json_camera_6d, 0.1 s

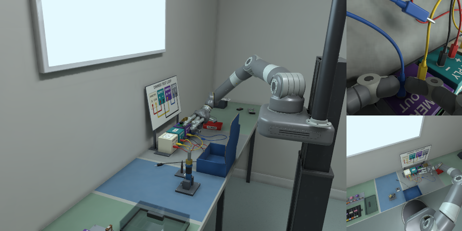R 124 111 1842, -52 81 -27, -28 -46 -84, 5, tips 0 -18 157, 30 95 176, 0 10 161, -30 94 176. Base. Camera 1506, 2 -95 -30
{"arm": {"position": [0.124, 0.111, 1.842], "rotation": [0.803, 0.364, -0.472, -0.284, -0.463, -0.840], "gripper": 0.005, "thumb": [0.000, -0.018, 0.157], "index": [0.030, 0.095, 0.176], "middle": [0.000, 0.010, 0.161], "ring": [-0.030, 0.094, 0.176]}, "base": [0.000, 0.000, 0.000]}

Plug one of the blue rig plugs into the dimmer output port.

{"arm": {"position": [0.124, 0.112, 1.841], "rotation": [0.804, 0.360, -0.474, -0.286, -0.464, -0.838], "gripper": 0.000, "thumb": [0.000, -0.019, 0.156], "index": [0.030, 0.094, 0.176], "middle": [0.000, 0.010, 0.161], "ring": [-0.030, 0.094, 0.176]}, "base": [0.000, 0.000, -0.001]}
